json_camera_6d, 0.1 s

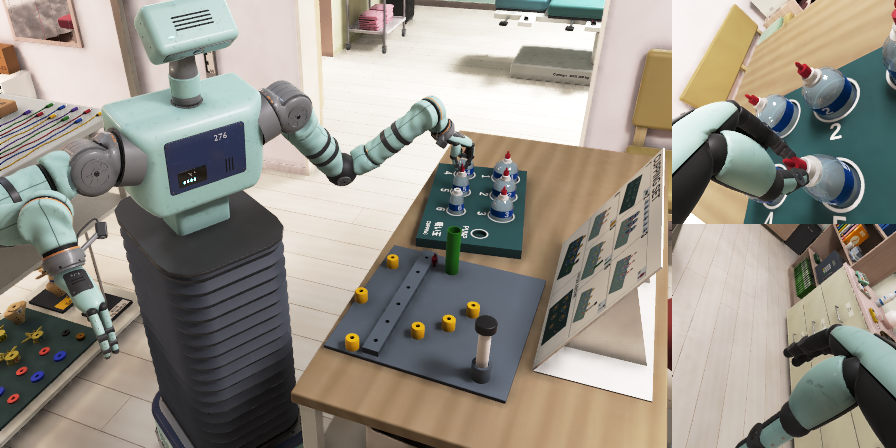R -380 176 1047, 3 84 53, 59 42 -69, 81, tips 13 -10 103, 18 89 104, 3 90 105. L 343 -157 1768, 7 82 56, -94 25 -24, 4, tips 14 -29 104, 14 -52 105, 6 -38 52. Base. Camera 925, -3 -85 -53
{"right": {"position": [-0.380, 0.176, 1.047], "rotation": [0.806, -0.339, 0.484, 0.590, 0.415, -0.692], "gripper": 0.081, "thumb": [0.013, -0.010, 0.103], "index": [0.018, 0.089, 0.104], "middle": [0.003, 0.090, 0.105]}, "left": {"position": [0.343, -0.157, 1.768], "rotation": [0.339, 0.512, -0.789, -0.938, 0.249, -0.241], "gripper": 0.004, "thumb": [0.014, -0.029, 0.104], "index": [0.014, -0.052, 0.105], "middle": [0.006, -0.038, 0.052]}, "base": [0.000, 0.000, 0.000]}

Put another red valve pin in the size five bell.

{"right": {"position": [-0.380, 0.176, 1.047], "rotation": [0.807, -0.340, 0.484, 0.590, 0.416, -0.692], "gripper": 0.081, "thumb": [0.013, -0.010, 0.103], "index": [0.018, 0.089, 0.104], "middle": [0.003, 0.090, 0.105]}, "left": {"position": [0.343, -0.157, 1.769], "rotation": [0.339, 0.512, -0.789, -0.938, 0.249, -0.241], "gripper": 0.006, "thumb": [0.014, -0.028, 0.104], "index": [0.014, -0.054, 0.105], "middle": [0.006, -0.038, 0.053]}, "base": [0.000, 0.000, 0.000]}
